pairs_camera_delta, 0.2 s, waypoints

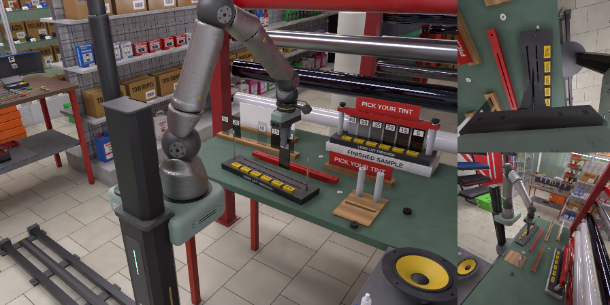R 198 -35 1322, 3 90 44, -71 33 -62, 3. Base. Camera 715, -4 -90 -43

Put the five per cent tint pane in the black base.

position x=+29 y=+36 z=-34 rotation rx=-0.4 ry=+0.7 rz=+0.0 grip=-3
